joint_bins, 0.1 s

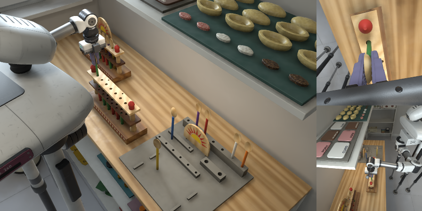R joints -90 103 78 99 75 100 90, 625 313 268, 0 0 -100, 98 -20 0, 9. Torso joints 676. Base. Camera -81 -675 1101, 55 47 -69, 65 -76 0

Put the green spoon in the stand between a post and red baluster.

127 125 131 130 131 125 127 1 128 128 128 128
